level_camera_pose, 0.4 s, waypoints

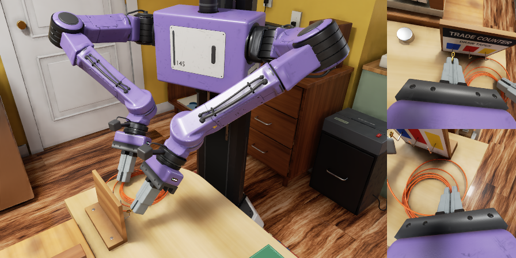R -197 563 697, -22 78 -59, -94 0 35, 5. L -128 526 543, -54 76 -36, -55 0 83, 4. Camera 581, 0 50 86, 100 0 0
R451641424478578441406500535005 L468632386446576464445500583004

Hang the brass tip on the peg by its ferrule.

R451641424478578441406500534006 L468634386446576464444500583000
